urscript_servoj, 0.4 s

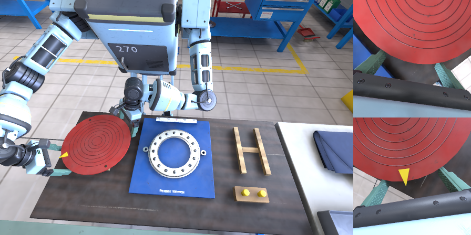R joints 88 31 -61 59 -94 97 -106, 576 -251 45, -25 31 -92, 77 63 0, 110. L joints 66 15 -66 117 -143 95 30, 395 -35 42, 24 -29 -93, -76 -65 1, 110. Torso joints 430. Base. Camera 773 210 670, -57 -2 -82, -6 100 2
servoj([1.5373, 0.5458, -1.0605, 1.0270, -1.6438, 1.7000, -1.8527]) # right
rq_move(0) # right
servoj([1.1503, 0.2554, -1.1560, 2.0382, -2.4909, 1.6598, 0.5293]) # left
rq_move(0) # left
set_torso([0.430])
set_base([0.000, 0.000, 0.0000])

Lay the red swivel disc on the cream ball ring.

servoj([1.4786, 0.5971, -1.0130, 1.3140, -1.5971, 1.6434, -1.4482]) # right
servoj([1.2015, 0.4661, -1.0350, 2.0974, -2.2542, 1.5499, 0.2335]) # left
rq_move(1) # left
set_torso([0.431])
set_base([0.000, 0.000, 0.0003])
